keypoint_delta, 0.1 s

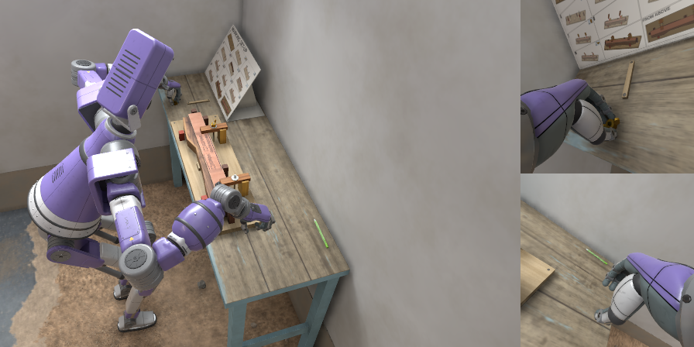R 67 1134 859, 0 100 0, 95 -1 32, 44, tips 15 17 124, 24 76 125, 6 76 125, -10 40 66. L -321 1310 1734, 1 100 0, -55 0 -84, 13, tips 15 -30 125, 24 -58 126, 6 -58 125, -10 -40 66. Base. Camera 2107, 5 72 70, 100 -7 0

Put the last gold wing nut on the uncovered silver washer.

R500500500496500499504500502t500500500i500500500m500500500r500500499 L500500500507500511493500489t501488497i499501499m500506499r500499498
